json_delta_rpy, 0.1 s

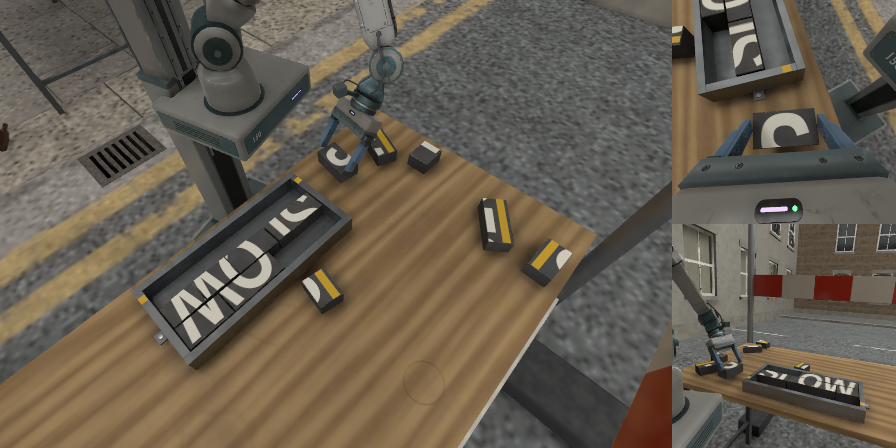R 409 -57 73, -25 -54 -80, -91 42 0, 93. Base. Camera 715 -597 698, -28 48 -83, 88 47 -2

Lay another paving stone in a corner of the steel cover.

{"arm": {"position": {"x": 12.2, "y": -9.0, "z": 18.2}, "rotation": {"roll": 0.2, "pitch": -0.1, "yaw": 2.8}, "grip": 0.73}}
